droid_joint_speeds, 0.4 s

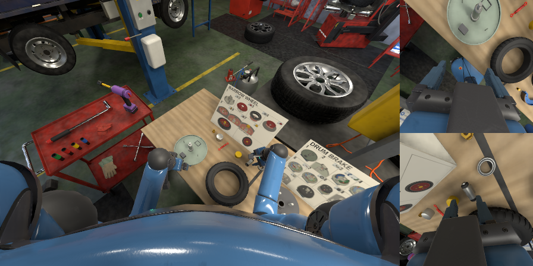R joints 23 -3 102 14 -92 49, 433 -306 76, 20 18 -96, -92 -31 -25, 45. L joints -20 -17 142 0 -109 9, 333 123 220, 25 -9 -96, -19 -98 4, 94. Torso joints 840. Base. Camera 99 2 892, 53 2 -85, 3 -100 0

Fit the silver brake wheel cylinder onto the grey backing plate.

[-0.25, 0.13, -0.10, -0.39, -0.20, -0.33, 0.52, 0.00, 0.00, 0.00, 0.00, 0.00, 0.00, 0.00, 0.000, 0.000, 0.000, 0.000]
